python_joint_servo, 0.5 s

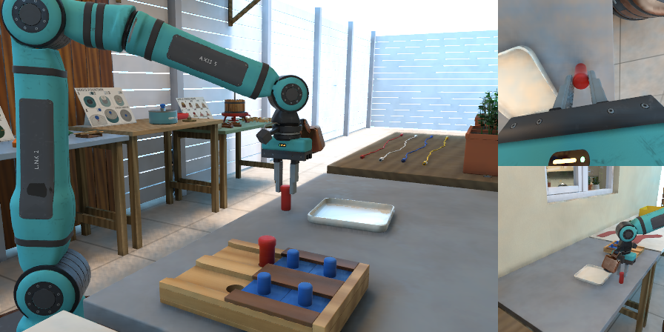R joints -51 -2 113 0 69 -54, 409 427 56, 0 0 -100, -97 -25 0, 26. Camera 1029 -352 304, -68 71 -19, 72 69 0
arm.servo_j([-0.888, -0.042, 1.981, -0.002, 1.198, -0.936])
arm.gripper.move(0.026)

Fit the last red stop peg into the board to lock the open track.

arm.servo_j([-0.865, -0.068, 1.916, -0.001, 1.292, -0.959])
arm.gripper.move(0.016)
